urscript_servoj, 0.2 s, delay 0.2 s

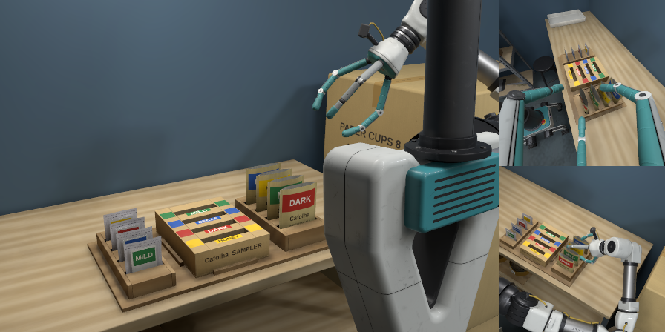R joints 61 76 -25 109 -59 87 -92, 454 -227 291, 22 66 -72, 68 -63 -37, 84, tips 0 -49 199, 42 24 199, -42 24 199. Torso joints 274. Camera -317 448 538, 81 -49 -33, -52 -85 0
servoj([1.0697, 1.3309, -0.4279, 1.9093, -1.0377, 1.5201, -1.6088])
rq_move(133)
set_thumb([0.000, -0.049, 0.199])
set_index([0.042, 0.024, 0.199])
set_middle([-0.042, 0.024, 0.199])
set_torso([0.274])

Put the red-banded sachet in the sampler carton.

servoj([1.2678, 1.0965, -0.7273, 1.7786, -0.9865, 1.4191, -2.1460])
rq_move(132)
set_thumb([0.000, -0.048, 0.200])
